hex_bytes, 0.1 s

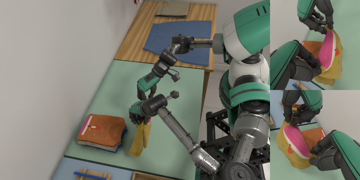R 11 817 797, -1 100 0, -93 -1 -38, 2, tips 13 38 125, 22 54 126, 4 54 127, -13 47 121, -27 49 110. L -8 821 684, 0 100 -1, 54 -1 -84, 0, tips 15 -36 125, 20 -51 126, 5 -51 125, -13 -47 122, -28 -49 109. Base. Camera 1067, -4 68 73, 100 6 0

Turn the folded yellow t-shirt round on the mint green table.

800800800800800800FFF800800800800800800800800800800800800800800800800800800800800800FFF8008008008008008008008008008008008008008008007FF806801
